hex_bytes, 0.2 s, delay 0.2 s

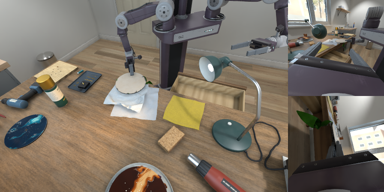R -128 583 764, 14 5 -99, 1 -100 -5, 5. L 497 416 703, -98 7 -16, -14 21 97, 110. Camera 1351, -6 72 69, 100 8 0

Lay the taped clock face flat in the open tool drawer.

7FB8577FE800800800F1B800800800800800800000
